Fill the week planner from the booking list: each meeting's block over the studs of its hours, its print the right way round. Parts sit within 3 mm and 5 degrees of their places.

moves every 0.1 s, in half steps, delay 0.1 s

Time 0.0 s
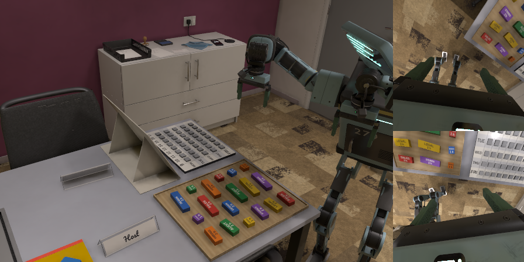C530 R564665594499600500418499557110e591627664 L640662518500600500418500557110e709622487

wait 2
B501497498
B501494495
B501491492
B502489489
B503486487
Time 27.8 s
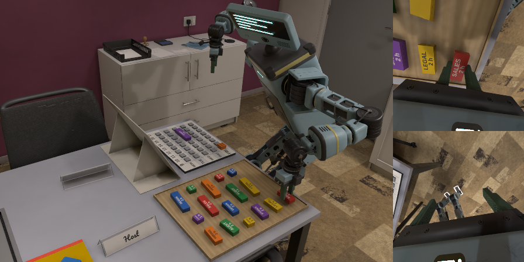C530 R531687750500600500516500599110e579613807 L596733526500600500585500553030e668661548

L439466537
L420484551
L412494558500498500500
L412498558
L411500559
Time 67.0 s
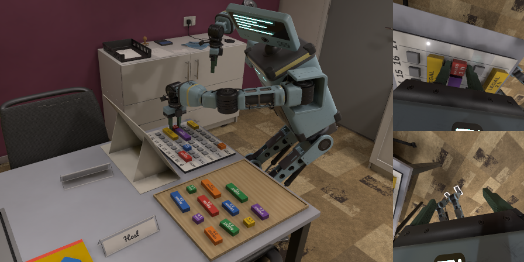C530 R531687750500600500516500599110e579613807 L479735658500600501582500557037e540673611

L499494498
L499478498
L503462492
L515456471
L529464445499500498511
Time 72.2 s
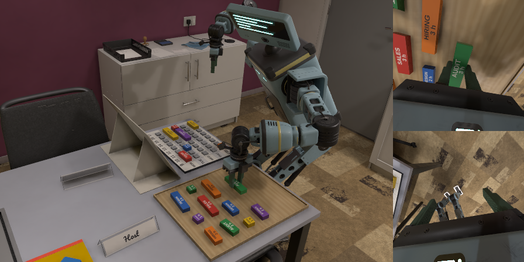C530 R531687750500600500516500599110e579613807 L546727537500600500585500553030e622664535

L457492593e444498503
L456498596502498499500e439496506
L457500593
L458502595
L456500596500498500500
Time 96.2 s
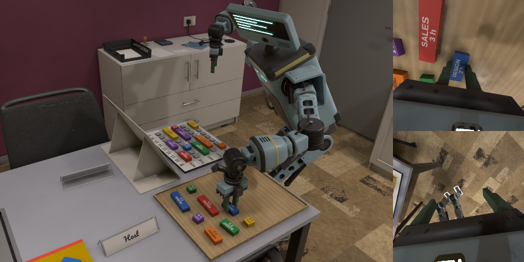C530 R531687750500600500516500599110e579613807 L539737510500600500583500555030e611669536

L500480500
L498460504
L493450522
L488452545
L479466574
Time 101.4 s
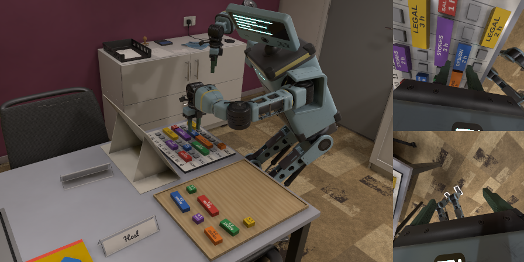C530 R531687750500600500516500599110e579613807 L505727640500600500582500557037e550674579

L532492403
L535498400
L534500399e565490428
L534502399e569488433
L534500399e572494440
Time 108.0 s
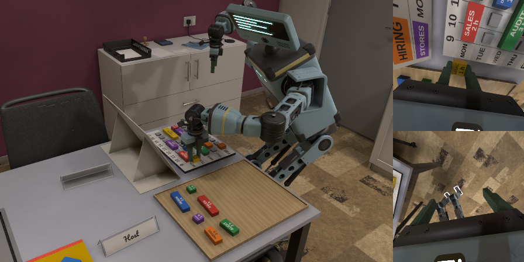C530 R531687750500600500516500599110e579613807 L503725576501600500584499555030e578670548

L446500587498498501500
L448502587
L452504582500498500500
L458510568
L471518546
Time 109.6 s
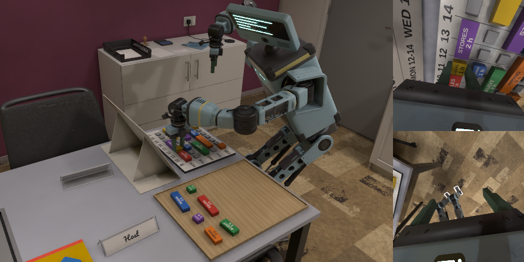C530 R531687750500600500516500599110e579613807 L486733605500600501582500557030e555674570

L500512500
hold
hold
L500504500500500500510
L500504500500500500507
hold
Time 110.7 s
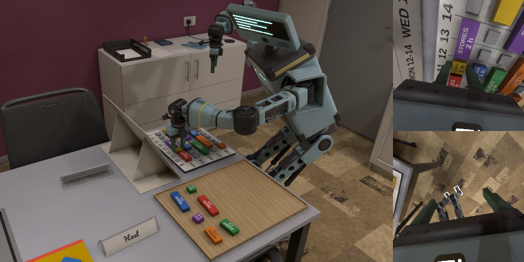C530 R531687750500600500516500599110e579613807 L486731604500600500582500557037e556673569

L534468439500498500511
L551482421
L566494414e569490430
L573500413e580492431
L570500416500498500500e578494440
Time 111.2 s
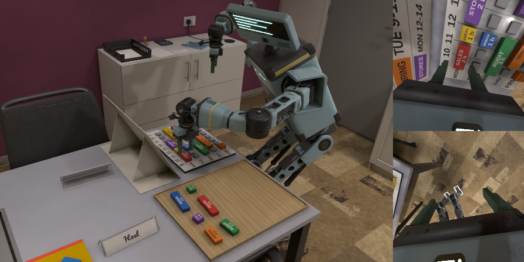C530 R531687750500600500516500599110e579613807 L497726587500600500582500558048e568671556

L569500411e579494447
L556498406e574490457
L540500399500498497500
L515500395
L488502394500498500500
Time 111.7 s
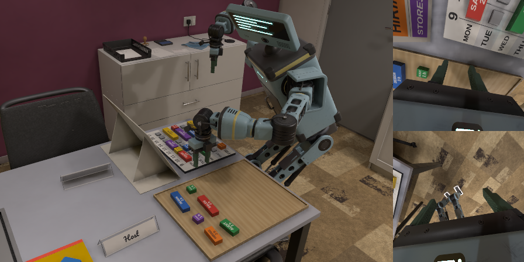C530 R531687750500600500516500599110e579613807 L514725559500600500581500559048e589669542

L466502403
L452506417499498498500
L449512435
L456520456
L471520475
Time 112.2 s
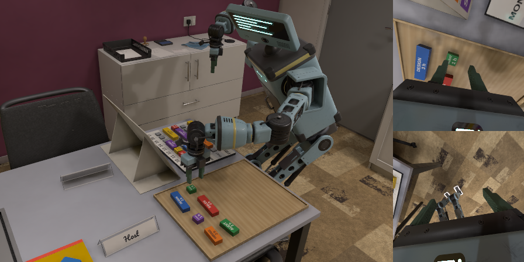C530 R531687750500600500516500599110e579613807 L503727536501600501580499560048e578670548

L486512491
hold
L498500501498500501500
hold
hold
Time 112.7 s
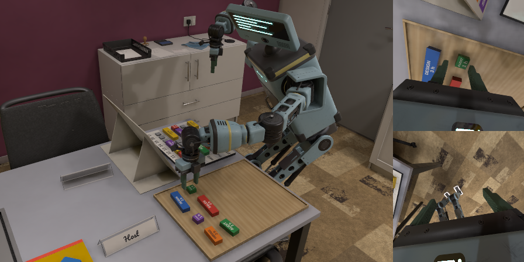C530 R531687750500600500516500599110e579613807 L501729534500600500580500560048e576671550

L504508507500514500500
L509518513500526500500
L508524509500518500500
L503526503
L498522501e497502503
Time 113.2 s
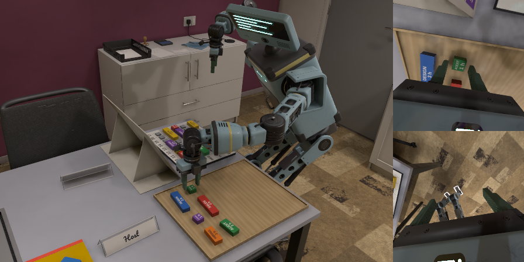C530 R531687750500600500516500599110e579613807 L502733536500600500587500550048e578673549

L498518501
L500510500
hold
hold
L500500500500502500472
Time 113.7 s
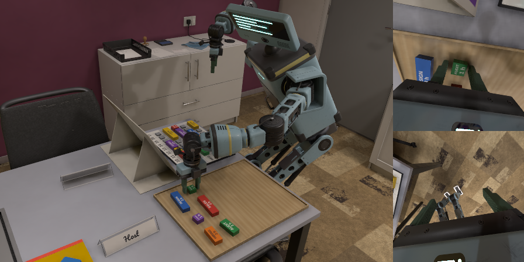C530 R531687750500600500516500599110e579613807 L502737536500600500587500550048e577673549

hold
L500500500500500500500
hold
L500496500
L500482500
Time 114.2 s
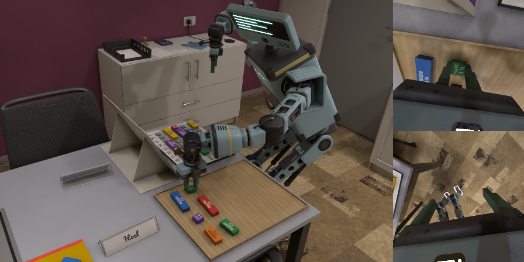C530 R531687750500600500516500599110e579613807 L502737536500600500587500549030e577673549

L501464502
L512454516500498500500
L524452534
L540466555500498500500
L551482575
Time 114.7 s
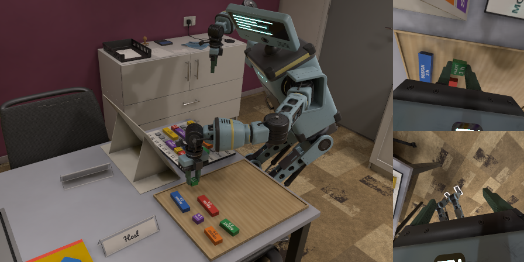C530 R531687750500600500516500599110e579613807 L506727541500600499586501550030e585669544

L555494588502498499500
L550500591502496499500e532494485
L546502593
L541500597503498500500
L537500598
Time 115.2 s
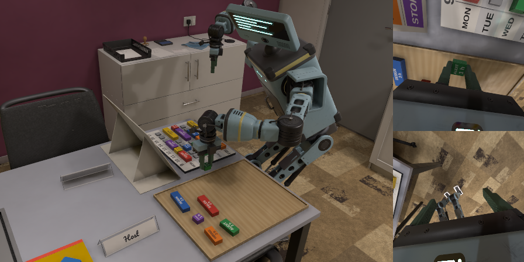C530 R531687750500600500516500599110e579613807 L520725565499600499585501552030e593669541

L533500599502498499500
L527502601502496499500
L523502599e463500516
L521500601502498499500
L518498601502498499500
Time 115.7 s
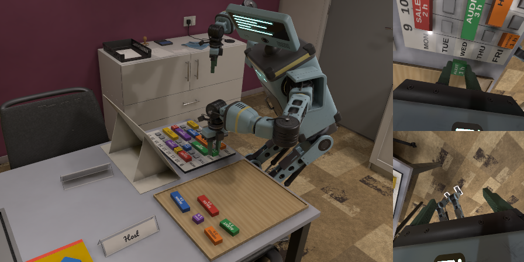C530 R531687750500600500516500599110e579613807 L528725592499600500584501554030e586670544

L517500602502498499500
L514502602500498500500
L512506593500498500500
L509510577
L506516553502498499500e467508529
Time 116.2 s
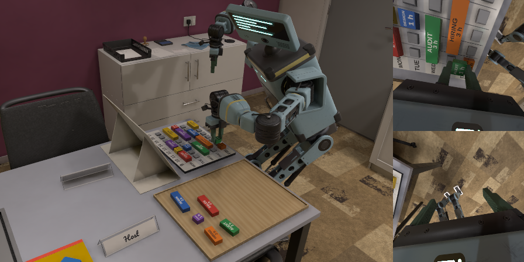C530 R531687750500600500516500599110e579613807 L532726617500600499583500556030e573673552

L503520534
L500514516
hold
hold
hold
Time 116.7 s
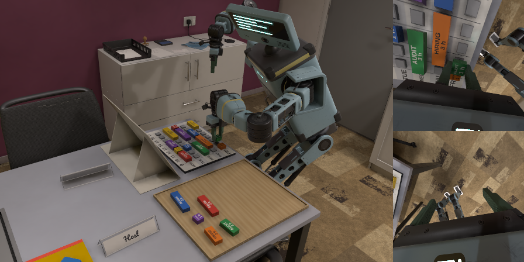C530 R531687750500600500516500599110e579613807 L532729625500600500582500557030e568675557

L500512500
L500522500
L500522500
L500518500
L500516500
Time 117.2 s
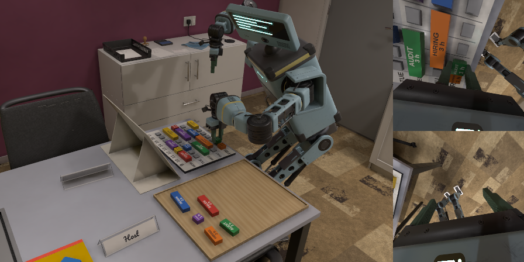C530 R531687750500600500516500599110e579613807 L532733625501600500582499557030e568678557

L500514500
L500510500
hold
hold
L500500500
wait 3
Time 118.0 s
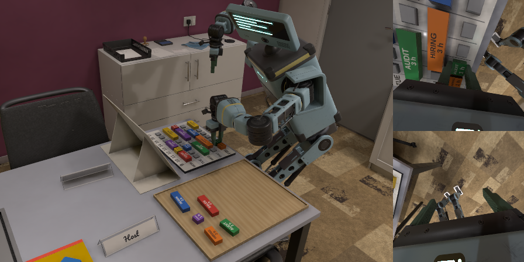C530 R531687750500600500516500599110e579613807 L532736625500600500582500557030e568678557

L500500500500500500510
L500500500500500500507
hold
hold
L500494500
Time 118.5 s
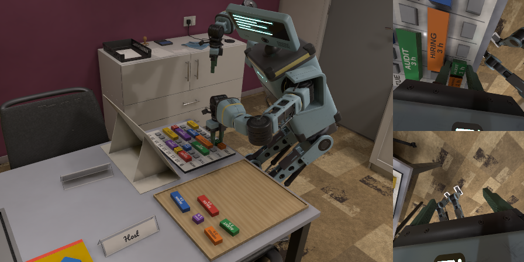C530 R531687750500600500516500599110e579613807 L532736625500600500582500557037e568678557

L500476500
L498462491
L495456470
L494462444500502500511
L489476417
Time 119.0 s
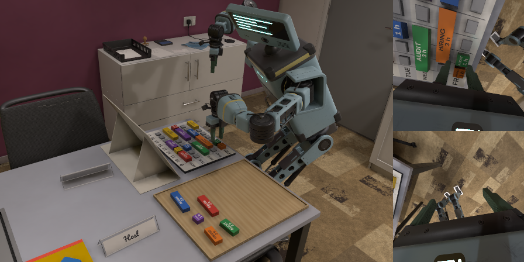C530 R531687750500600500516500599110e579613807 L532727621500600500582500557037e570675555

L487492400500502500500
L488498394
L488500394e562486465
L488502394500502500500e553482473
L488502394
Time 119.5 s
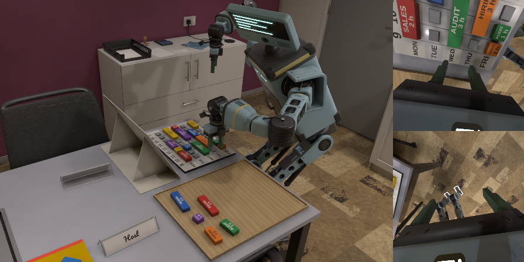C530 R531687750500600500516500599110e579613807 L528725593500600501583500555048e586671544

L486500396498502501500
L486498396
L488500394499502498500
L488502394
L488500394498502501500
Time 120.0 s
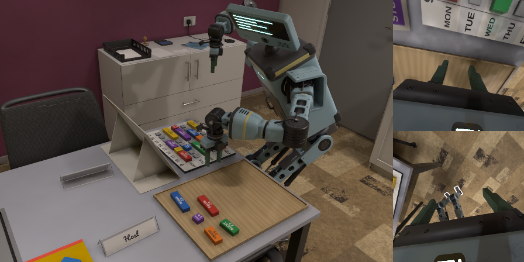C530 R531687750500600500516500599110e579613807 L524725561501600501584499554048e598669539

L487500397498502501500
L487500397e497492500
L486500396
L486500396498502501500
L487504400
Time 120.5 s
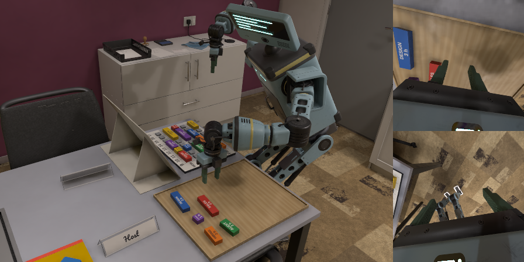C530 R531687750500600500516500599110e579613807 L521725535500600501585499553048e598668539

L488504404498502501500
L490510418
L492520438
L494522463
L497512484
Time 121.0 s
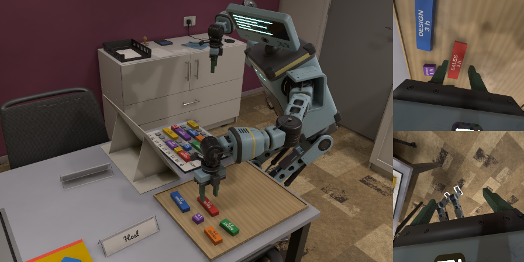C530 R531687750500600500516500599110e579613807 L519728513500600501586500552048e591670542

L497504497499502498500
hold
hold
L498514501
L498530501
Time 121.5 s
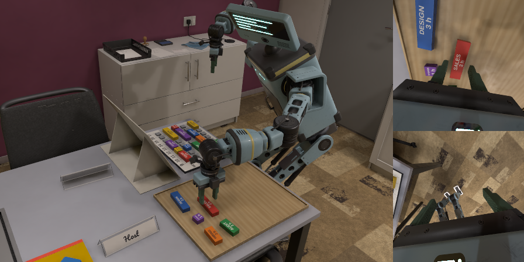C530 R531687750500600500516500599110e579613807 L518730512500600500586500551048e589670543

L498534501
L498528501
L500516500
hold
hold
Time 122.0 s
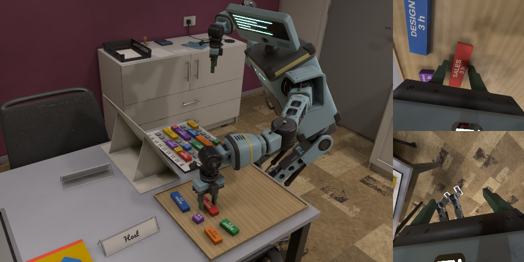C530 R531687750500600500516500599110e579613807 L518737512500600500586500551048e588673543

L500500500500500500472
hold
hold
hold
L501498502e503490497
L500480500
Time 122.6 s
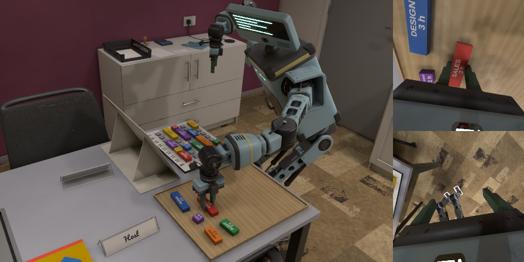C530 R531687750500600500516500599110e579613807 L518737512500600500586500551030e588672543

L500460503
L500452524
L499452548500498500500
L502466578
L503484601
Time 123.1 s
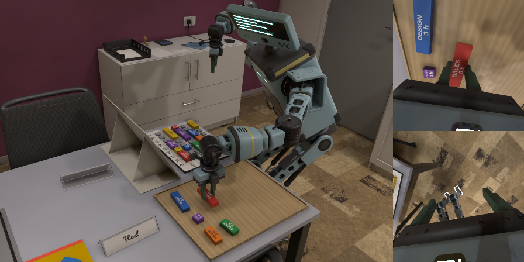C530 R531687750500600500516500599110e579613807 L518726520500600500586500552030e593668540

L504496608501498502500
L503500611e507498496
L502502612502498499500e496494501
L501500611e485500505
L502500612
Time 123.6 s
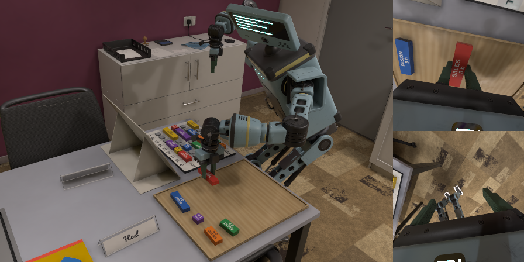C530 R531687750500600500516500599110e579613807 L519725550500600499585500553030e595668540

L502500612503498500500
L502500612
L503502611
L502502609500498500500e455500521
L502500609
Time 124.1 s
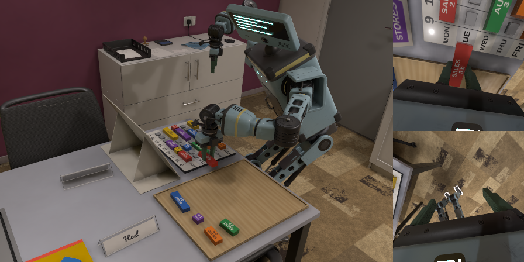C530 R531687750500600500516500599110e579613807 L520725581500600500584500554030e586670544

L501498611
L502500612502498499500
L503500611
L503500611500498500500
L502500609e435506556
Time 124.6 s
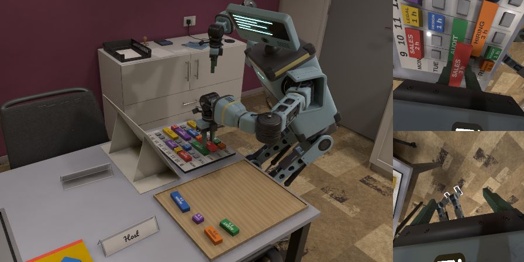C530 R531687750500600500516500599110e579613807 L521725611500600500583500555030e569673555

L504500608e438502559
L503504601503498500500e445506558
L501510584
L500516558
L502520536
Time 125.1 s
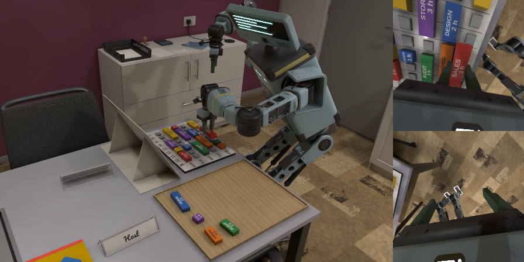C530 R531687750500600500516500599110e579613807 L521726636500600500582500557030e557674568

L502514517
hold
hold
hold
L500512500
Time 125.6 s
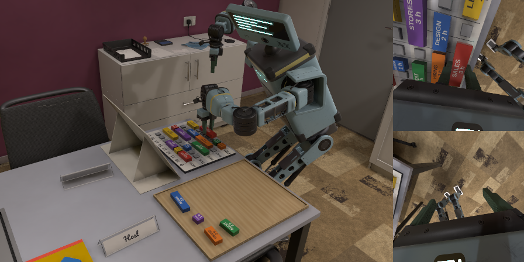C530 R531687750500600500516500599110e579613807 L522729641500600501582500557030e555676571

L500524500
L500524497
L500518497
L500516500
L498516501498498501500
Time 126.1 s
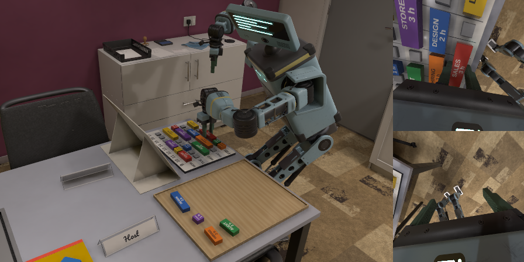C530 R531687750500600500516500599110e579613807 L522734641500600501582499557030e556679571

hold
L500504500500500500500
hold
hold
L500500500
hold
hold
hold
L500500500500500500510
L500500500500500500507
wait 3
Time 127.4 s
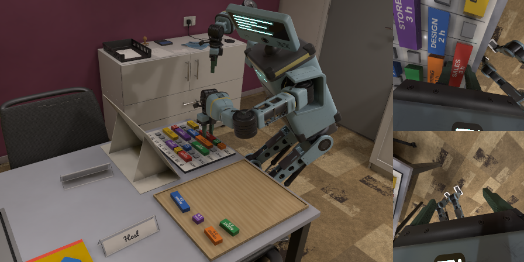C530 R531687750500600500516500599110e579613807 L522735641500600500582500557030e555680572

hold
L500494500
L500478500
L502462490
L507456468
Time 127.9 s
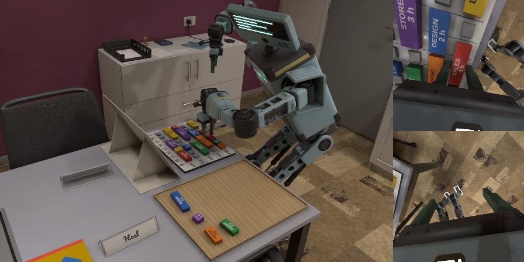C530 R531687750500600500516500599110e579613807 L522732641500600500582500557037e556678571

L514464443500500500511
L520478416500498500500
L527490400
L529498396e577486428
L527500394e581484435
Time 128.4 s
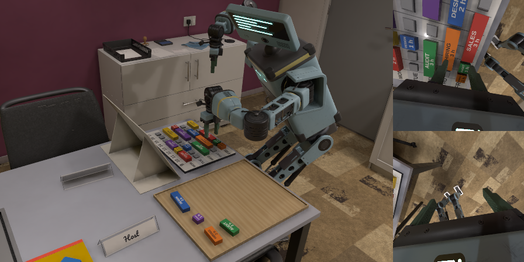C530 R531687750500600500516500599110e579613807 L527725620500600500582500558048e571673553

L527500397500498500500e583486444
L527500397
L527500394
L527500397
L527500397499498498500
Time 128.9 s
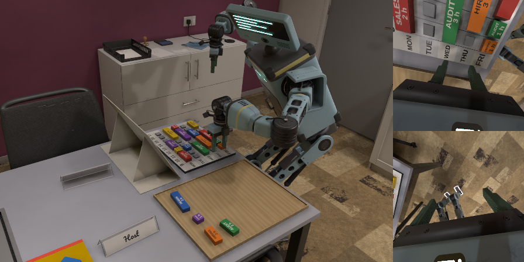C530 R531687750500600500516500599110e579613807 L534725594499600501581500558048e591671542

L526500396
L526500396
L529500396
L529500396
L527500397500498500500
